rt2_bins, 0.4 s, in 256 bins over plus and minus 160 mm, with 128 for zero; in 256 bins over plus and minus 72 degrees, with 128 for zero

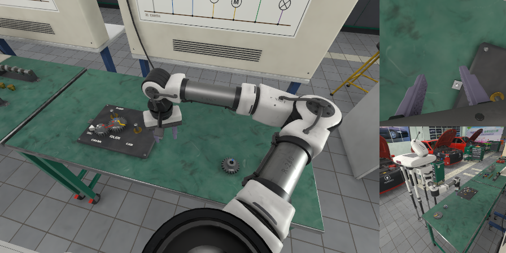R 597 185 93, 0 0 -100, -46 89 0, 50. Base. Head 13 50. Camera 245 17 602, 63 15 -76, 23 -97 0

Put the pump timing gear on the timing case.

0 121 40 122 128 128 118 138 128 128 128 128 128
